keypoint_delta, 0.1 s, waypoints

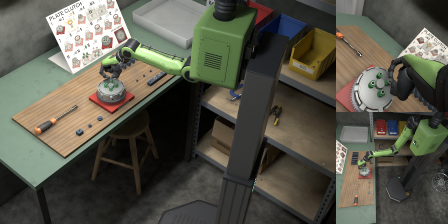R -210 1349 1637, 0 100 0, -87 0 50, 0, tips 11 37 107, 26 52 109, 7 45 70, -10 42 62. Base. Camera 2317, 3 69 73, 100 -4 0

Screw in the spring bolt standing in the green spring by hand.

R500500499505501498497501503t507506496i495494495m500500499r500500499 B500500500
